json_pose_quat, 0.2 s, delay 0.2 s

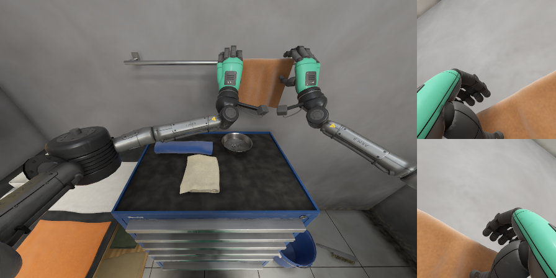R 647 -272 480, 99 14 -3, 3 0 100, 56, tips 15 12 124, 21 82 125, 4 82 125, -13 83 122, -27 84 109. L 646 -93 481, 99 -13 -4, -4 1 -100, 56, tips 15 -11 125, 21 -82 126, 4 -82 125, -13 -83 122, -28 -85 109. Base. Head 0 36. Camera 100 0 580, 79 0 -61, 0 -100 0
{"right": {"position": [0.647, -0.272, 0.480], "rotation": [0.456, 0.472, 0.542, 0.526], "gripper": 0.056, "thumb": [0.015, 0.012, 0.124], "index": [0.021, 0.082, 0.125], "middle": [0.004, 0.082, 0.125], "ring": [-0.013, 0.083, 0.122], "little": [-0.027, 0.084, 0.109]}, "left": {"position": [0.646, -0.093, 0.481], "rotation": [0.457, -0.474, 0.542, -0.523], "gripper": 0.056, "thumb": [0.015, -0.011, 0.125], "index": [0.021, -0.082, 0.126], "middle": [0.004, -0.082, 0.125], "ring": [-0.013, -0.083, 0.122], "little": [-0.028, -0.085, 0.109]}, "base": [0.000, 0.000, 0.000], "head": [-0.001, 0.629]}

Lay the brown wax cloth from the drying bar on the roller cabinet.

{"right": {"position": [0.659, -0.273, 0.484]}, "left": {"position": [0.657, -0.093, 0.485], "middle": [0.004, -0.082, 0.126]}, "head": [-0.003, 0.629]}
